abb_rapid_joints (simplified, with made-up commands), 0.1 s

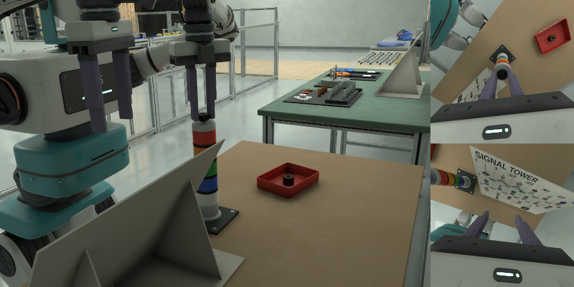R joints 129 44 -90 104 -55 108 -124, 366 -190 1089, 0 0 -100, 17 -99 0, 76. L joints 113 23 -82 95 -66 104 -143, 401 68 1036, -1 0 -100, 63 77 0, 29. Torso joints 272. Base. Camera 837 -693 1265, -45 83 -33, 89 46 -4
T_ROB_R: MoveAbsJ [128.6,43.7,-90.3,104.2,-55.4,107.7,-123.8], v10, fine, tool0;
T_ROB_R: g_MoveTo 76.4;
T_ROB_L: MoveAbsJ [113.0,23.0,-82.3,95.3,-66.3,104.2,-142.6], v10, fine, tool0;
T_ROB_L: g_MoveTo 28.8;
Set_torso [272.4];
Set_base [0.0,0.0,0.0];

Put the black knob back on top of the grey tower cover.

T_ROB_R: MoveAbsJ [128.5,43.8,-90.3,104.4,-55.5,107.6,-123.7], v10, fine, tool0;
T_ROB_L: MoveAbsJ [115.4,23.6,-85.4,95.8,-65.0,101.4,-121.9], v150, fine, tool0;
T_ROB_L: g_MoveTo 43.8;
Set_torso [273.6];
Set_base [-0.1,0.0,0.0];
